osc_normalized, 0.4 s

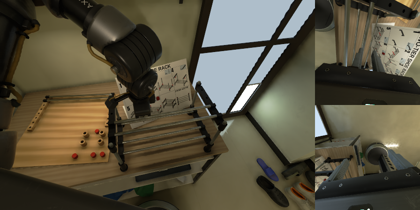R 383 -419 395, 0 0 -100, -84 -54 0, 110. L 433 147 299, 27 12 -95, 87 40 30, 24. Head 13 49. Camera 126 18 708, 64 14 -76, 22 -98 0

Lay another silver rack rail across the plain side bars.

[-0.001, 0.000, 0.000, 0.000, 0.000, 0.000, -1.00, 0.109, 0.582, -0.006, 0.017, -0.020, -0.027, 0.56, 0.000, 0.000]
